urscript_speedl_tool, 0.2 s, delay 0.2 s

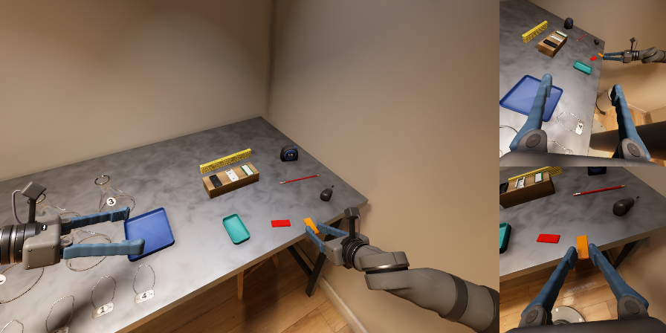R 201 575 403, -27 57 77, 95 0 33, 23. L -262 413 293, 76 44 48, 61 -21 -77, 124. Camera 588, 0 63 78, 100 0 0

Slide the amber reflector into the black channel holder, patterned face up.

speedl(in_tool([0.153, -0.169, 0.013, 0.12, 0.00, -0.08]), a=5) # right
rq_move(252) # right
speedl(in_tool([0.000, 0.000, 0.000, 0.00, 0.00, 0.00]), a=5) # left
rq_move(0) # left
